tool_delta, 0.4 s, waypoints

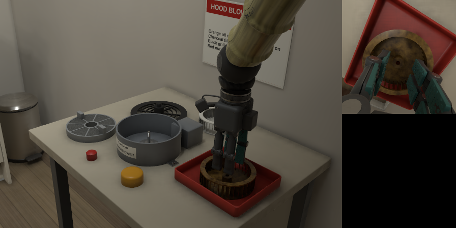R 142 465 728, 0 100 0, 57 -1 82, 42. Camera 532, 1 44 90, 100 -2 0

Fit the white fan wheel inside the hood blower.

R574615466500500500500
